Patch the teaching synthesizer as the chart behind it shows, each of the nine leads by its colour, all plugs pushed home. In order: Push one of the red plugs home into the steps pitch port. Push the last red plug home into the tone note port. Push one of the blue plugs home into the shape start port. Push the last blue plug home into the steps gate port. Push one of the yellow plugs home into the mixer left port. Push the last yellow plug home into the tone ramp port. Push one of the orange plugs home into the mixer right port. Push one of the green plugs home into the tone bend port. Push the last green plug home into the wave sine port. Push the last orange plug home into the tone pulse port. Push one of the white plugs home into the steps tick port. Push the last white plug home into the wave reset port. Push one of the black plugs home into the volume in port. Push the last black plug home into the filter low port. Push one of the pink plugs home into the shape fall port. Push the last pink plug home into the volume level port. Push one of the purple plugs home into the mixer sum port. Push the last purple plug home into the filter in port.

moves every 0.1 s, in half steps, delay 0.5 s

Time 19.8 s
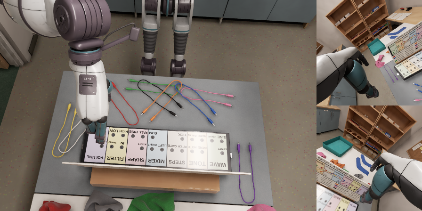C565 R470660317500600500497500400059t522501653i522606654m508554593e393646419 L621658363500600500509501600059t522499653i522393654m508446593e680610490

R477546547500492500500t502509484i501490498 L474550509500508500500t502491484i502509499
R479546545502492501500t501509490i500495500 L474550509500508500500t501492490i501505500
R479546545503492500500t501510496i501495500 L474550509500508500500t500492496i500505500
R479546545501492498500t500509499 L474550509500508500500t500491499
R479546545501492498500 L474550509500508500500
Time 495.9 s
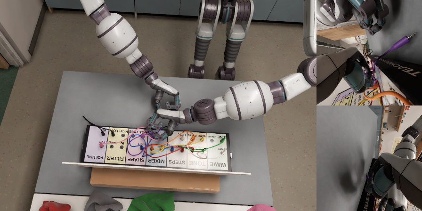C565 R520793378504552415600495501000t524546633i527571635m508554593e429686477 L498779347438541433575504434000t524456633i527432637m509444579e655718389

R493498508501500498500 L498476499t501491496i502510494
R488494516502500494500 L500470503t501494497i502507496m500500499
R479490530505500491500 L505474512i501506497
R471486539506502487500 L510482522t501495498
R468486536508504485500 L518490537
R466482526506508484500 L521498545t501493497i502507496e509450481
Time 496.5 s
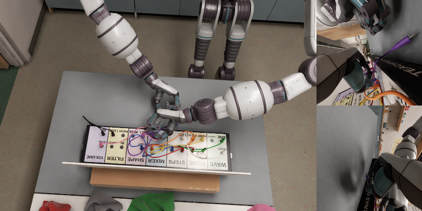C565 R519793378504552415600494501000t524546633i527571635m508554593e428686478 L498777347438541433575504434000t524456633i527432637m509444579e655714386

R462482519507514483500 L519508538i502508496m500500501e509476492
R458482514509518481500 L513516528500500500500i501507496e508500499
R455478509507520480500 L507526514t500494498e506522508
R452480506506524478500 L503536505i501506497e507540514
R449478503504526477500 L514528499e517536515
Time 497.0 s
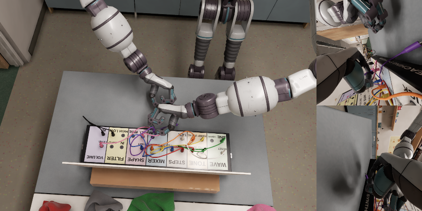C565 R513790386508556417599484499000t524546633i527571635m508554593e426679486 L501772353438541433575504434000t524457634i527432637m509444578e657699381

R449478503504524477500 L527514497e529522512
R449476503501524477500 L537504498e539512510
R454480504501524477500 L541504499e542512510
R455480503500524479500 L541502499e545512510
R457480497497524479500 L538498496t501494497i501508496e542508510
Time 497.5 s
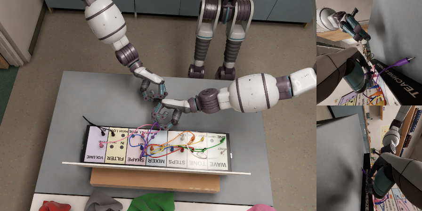C565 R502785388504560420593469481000t524546633i527571635m508554593e425674493 L504777358438541433575504434000t524457634i527432637m509444579e658703382

R461484493496524483500 L528492498t501495497i501507496e529496504
R467486487496522486500 L514482499e514478493
R471488482496522486500 L500468497t500494497e496458483
R473490476496524489500 L486466498t500493497i501508496e482454479
R477490472495526490500 L467472492t500494497i501507496e465466482
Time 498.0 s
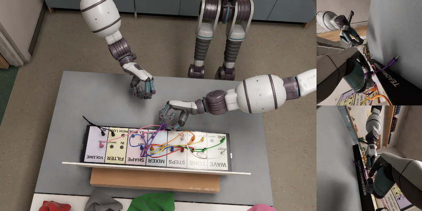C565 R488779389499562422576450459000t524546633i527571635m508554593e424669500 L514779357438541433575504434000t524456634i528432637m509444579e670707385

R481492467495526493500 L454490489e454488489
R483492461495526493500 L445496487e447500493
R487494454497528495500 L445498484e449504495
R487492446495532496500 L455498479e457510500
R489494440495534496500 L463502475e468524506
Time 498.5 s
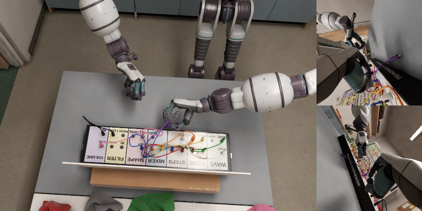C565 R480776385492561421560440448000t524546633i527571635m508554593e424669500 L515773357438541433575504434000t524457634i528432637m509444579e670700382

R489492437495536496500 L475508470t501493497e481540515
R490494438497534497500 L484516470t501492497i501508495e490554520
R491494444496532499500 L494520479t501491496i502509494e499552523
R494496452496528499500 L500524494t501492496i502508495e500542518
R495496466497520500500 L501514498t501493497e502522510
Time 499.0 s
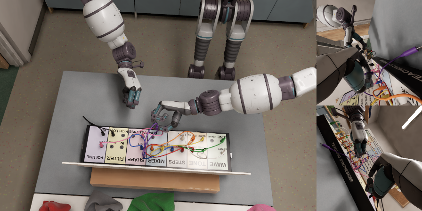C565 R474774374477560423542435437000t524546633i527571635m508554593e425674493 L502772353438541433575504434000t524457634i528432637m509444579e657700381

R497498479497512500500 Lt501494497i501507496e500508503
Le500500500
Le499498502
Le499500502
hold
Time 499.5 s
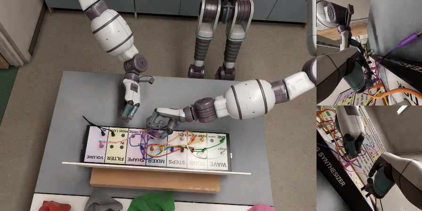C565 R470772359458558431520431430000t524546633i527571635m508554593e428682479 L498775347438541433575504434000t524457634i528432637m509444579e655712385

R501500498
hold
hold
hold
L500498500503500497500e487462481
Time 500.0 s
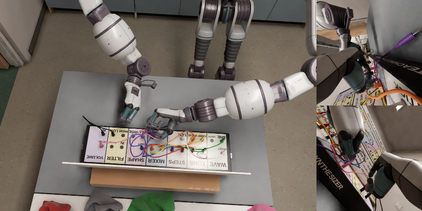C565 R470772357454557432516430430000t524546633i527571635m508554593e429684476 L498776347438541433575504434000t524457634i528432637m509444579e655713386

L500498500505500497500e484454478
L497496497507500495500
L499504502508500494500
L498498499508500494500
L501496498508500494500e488466487
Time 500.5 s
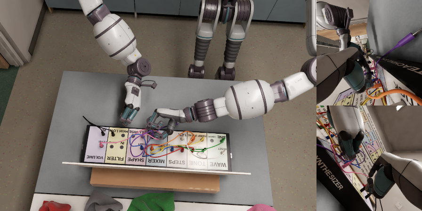C565 R470772357454557432516430430000t524546633i527571635m508554593e429684476 L498777348438542433575504434000t524457634i528432637m509444579e654710385

L500500500508500494500
L498498499507500492500
L499506502
L500508497503500497500
L500514500e501520508
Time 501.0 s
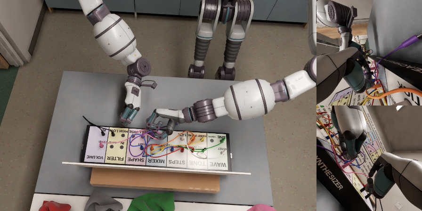C565 R470772357454557432516430430000t524546633i527571635m508554593e429684476 L498777348440549436575505434000t524457634i528432637m509444579e651703382

L501512498e502518507
Le502510504
hold
L500502500t501493497
Lt501494498
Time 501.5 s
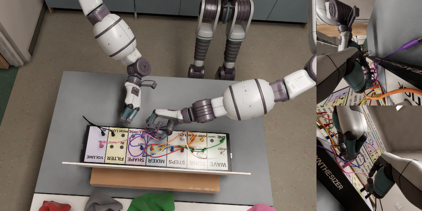C565 R470772357454557432516430430000t524546633i527571635m508554593e429684476 L498778347443554438575505434000t524457634i528432637m509444579e650703382

Lt501493497
Lt501492497i501508496
Lt501491496i501509495
Lt501490495i501510494
R500500503t500497500i500503500 Lt502489495i503512493
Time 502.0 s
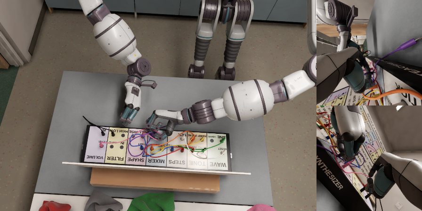C565 R470772357454557432516430430000t524546633i527571635m508554593e429684476 L498779347442554438575505434000t524457634i528432637m509444579e650704382

R504502511502498501500t500494500i499506500
R507502528503494500500t500491500i499509500
R513504549504488501500t500492500i499507500
R517506563505484504500t500495500
R523506568505482504500
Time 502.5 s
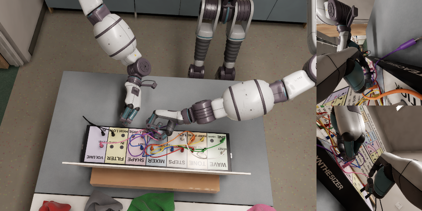C565 R470772357454557432516430430000t524545634i527571635m508554593e429684476 L498779347442554438575505434000t524457634i528432637m509444579e650704382

R524506566507484504500i500501500
R525510562507484504500
R529510552509484505500
R530510545508486507500
R535512539509486508500
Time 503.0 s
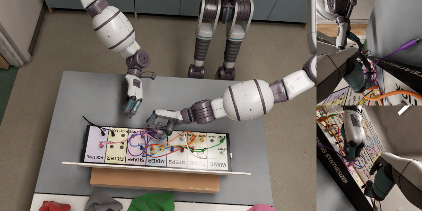C565 R473773368459559430524433430012t524536633i526580635m508554593e427681483 L498779348442554438575505434000t524456634i531432637m509444579e650704382

R539514532511486509500
R543514524511488509500
R545516518512490511500
R549516511512488511500
R551516505512488513500e504512474
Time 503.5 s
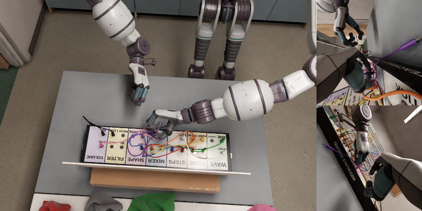C565 R481775383465561429537439430012t524535633i526581635m508554593e425677492 L498779348442554438575505434000t523456634i531432637m509444579e650704382

R561520500514490518500
R575524494516488522500
R582528492517486523500
R584528489517486523500
R580528485516488524500e526544425
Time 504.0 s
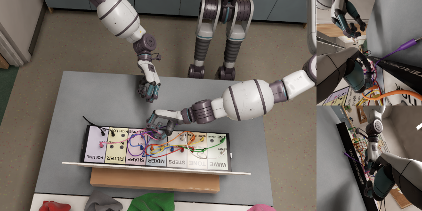C565 R493779388466565432550451429012t524535633i526581635m508554593e425678491 L498779348442554438575505434000t523456634i531432637m509444579e650704382

R572524478513490522500e530540420 Le503510505
R562520469511492518500 Le503506503
R551518463510496516500 Le500502500
R541514459507500514500 Le500500500
R529510467506500508500 Le502502501
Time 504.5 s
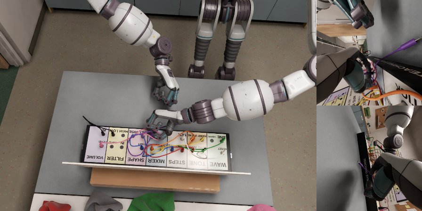C565 R513786387460566437566473430012t524535633i526581635m508554593e429687477 L498779348442554438575505434000t523456634i531432637m509444579e650703381

R517506480505500504500 Le502502501
Le502502501
R501500498 Le502502501
Le500500500
Le500500500
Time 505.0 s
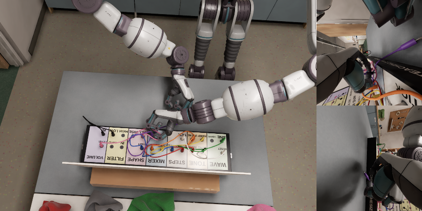C565 R527791379453564440572490432012t524535633i526581635m508554593e437697458 L498779347442554438575505434000t523456634i531432637m509444579e650704382

Le500500500
Le500500500
Le500500500
R498502496 Le500502500
R496504486 Le500502500
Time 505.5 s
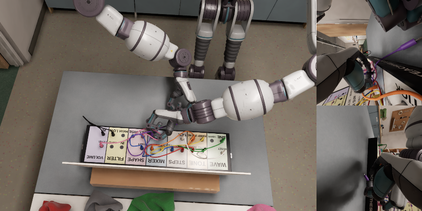C565 R528791377452565441573491432012t524535633i526581635m508554593e439698454 L498779348442554438575505434000t523456634i531432637m509444579e650705382

R493506472 Le500500500
R490508460 Le500500500
R489512455 Le500500500
R492514464 Le500500500
R494516473499500502500 Le500502500
R496518483 Le500502500
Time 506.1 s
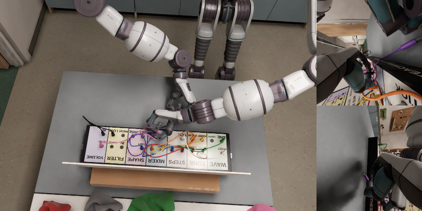C565 R527792374452564441573491432012t524535633i526581635m508554593e440698453 L498779348442554438575505434000t523456634i531432637m509444579e650705382

R495520490 Le500500500
R495518493 Le500500500
R497516495 Le502502501
Le500502500
Le500500500
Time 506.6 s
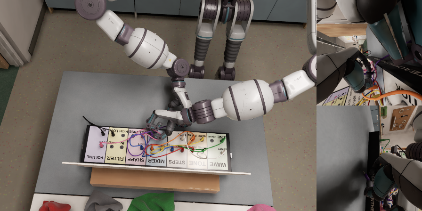C565 R525796366451564440572492432012t524535633i526581635m508554593e442699450 L498779348442554438575505434000t523456634i531432637m509444579e650705382

Le500500500
Le500500500
Le500502500
Le500500500
Rt500503500i500497500 Le500500500
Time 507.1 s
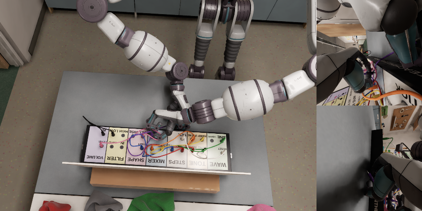C565 R525799365451564440572491432012t524535633i526581635m508554593e442700449 L498779348442554438575505434000t523456634i531432637m509444579e650704382

Rt500505500i500495500 Le500500500
Le500502500
Ri501495500 Le500500500
Ri501495500 Le500500500
Rt500502500i501495500 Le500500500
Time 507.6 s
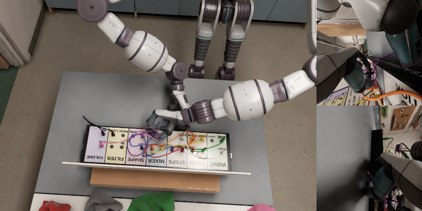C565 R525799365451564440573491432012t524535633i526581635m508554593e442700449 L498779348442554438575505434000t523456634i531432637m509444579e650704382

Rt500503500i500495500 Le500502500
Rt500504500i499500500 Le500500500
Rt500501499i500499499m500500499 Le500500500
Rt501503497i501496497m500500496 Le500500500
Rt501505496i501493496 Le500502500
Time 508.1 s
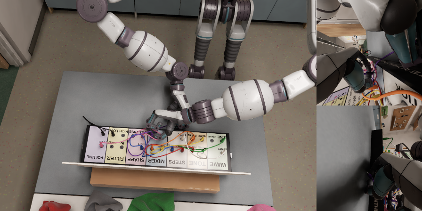C565 R525799365451564440573491432003t524540634i527573635m508554593e442700449 L498779348442554438575505434000t523456634i531432637m509444579e650704382

Rt501505497i501494497m500500496 Le500500500
Rt501506498m501500496 Le500500500
Ri501495499m501500496 Le500500500
Rm500500496 Le500502500
Ri501494498m500500496 Le500502500
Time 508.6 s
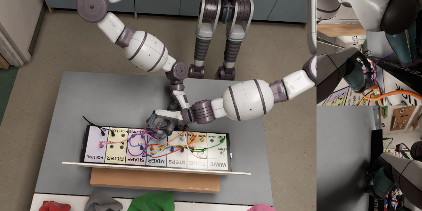C565 R525799365451564440573491432000t524542633i527571634m508554590e442700449 L498779348442554438575505434000t523456634i531432637m509444579e650704382

Le500500500
Rt501507498m500500496 Le500500500
Le500500500
Le500500500
R499498502501500498500m500501498 Le500500500
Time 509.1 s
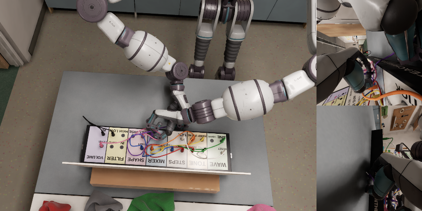C565 R525799365451564440573491432000t524543632i528570635m509555583e442700449 L498779348442554438575505434000t523456634i531432637m509444579e650705382

R492494506 Le502502501
R487488512504502498500 Le502502501
R481484515505504497500 Le500500500
R478482516505504497500 Le500500500
R477484517507504495500 Le500500500
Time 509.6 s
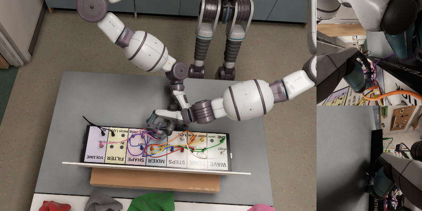C565 R524799365452564441572491432000t523543633i527570635m509555579e442700449 L498779348442554438575505434000t523456634i531432637m509444579e650704382

R476486519508506497500 Le500500500
R470490519510506495500 Le500500500
R466492521511508494500 Le500500500
R462490522511508491500 Le500500500
R462490522511508491500 Le500500500
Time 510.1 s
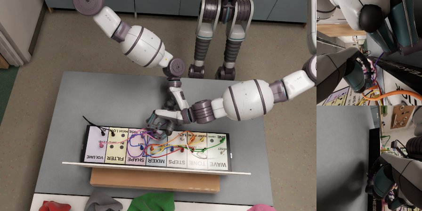C565 R520796368452567444571492430000t523543633i527570635m509556578e439696453 L498779348442554438575505434000t523456634i531432637m509444579e650705382

R463494524511508491500 Le500500500
R469500520512508492500 Le500500500
R473508516512510489500 Le500500500
R475514513513510488500 Le500498500
R479516511512508489500 Le500498500
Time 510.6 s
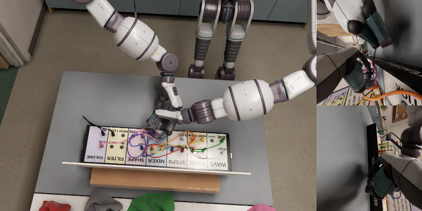C565 R510793375453576455565495424000t523543633i527570635m509556578e433687463 L498779348442554438575505434000t523456634i531432637m509444579e650705382

R485516508509506489500 Le500500500
R489518506508506491500 Le500502500
R493520505507504492500t503506497 Le501500498
R496518502504502495500 Le500500500
R497516500503502497500 Le500500500
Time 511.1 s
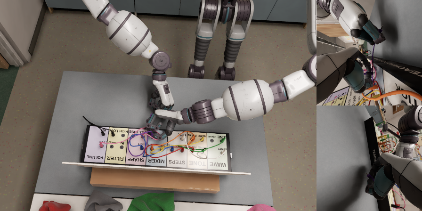C565 R504795380457584466559498419000t523543633i527570635m509556578e430684469 L498779348442554438575505434000t523456634i531432637m509444579e650705382

Le500500500
Le500502500
R500500500 Le500500500
Le500502500
Le500500500
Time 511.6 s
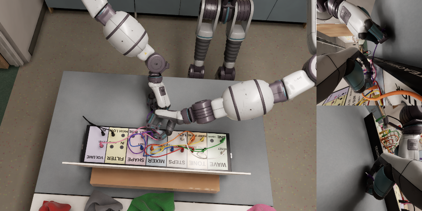C565 R502800381461588472556498417000t524543633i527570635m509556578e430683470 L498779347442554438575505434000t523456634i531432637m509444579e650704382

Le500500500
Le500500500
Le500502500
Le500500500
Le500500500
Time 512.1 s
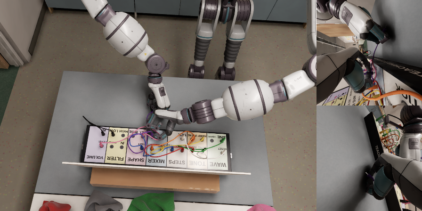C565 R502801382462588473556499417000t524543633i527570635m509556578e430684470 L498779348442554438575505434000t523456634i531432637m509444579e650705382

Le502502501
Le502502501
Le500500500
Le500500500
Le500500500
